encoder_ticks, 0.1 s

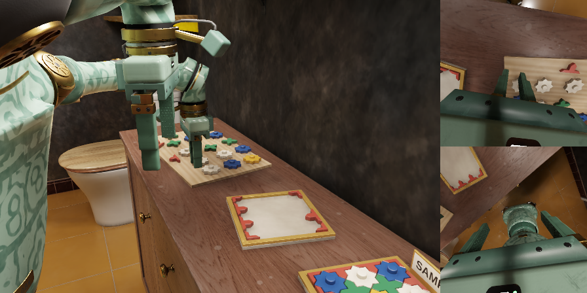R joints 136 13 -89 105 -96 110 -123, 412 4 1000, 0 0 -100, 0 -100 0, 110. L joints 58 81 -41 129 123 -116 103, 415 366 817, 0 0 -100, -35 94 -1, 22. Torso joints 167. Base. Camera 515 -450 1169, -4 93 -36, 100 4 -3
3598,2201,1038,3247,956,3294,648,110,2713,2968,1579,3511,3449,733,3221,22,167,0,0,2048

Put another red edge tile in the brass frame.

3599,2201,1038,3247,955,3295,648,110,2641,3155,1567,3531,3404,949,3047,22,167,0,0,2048
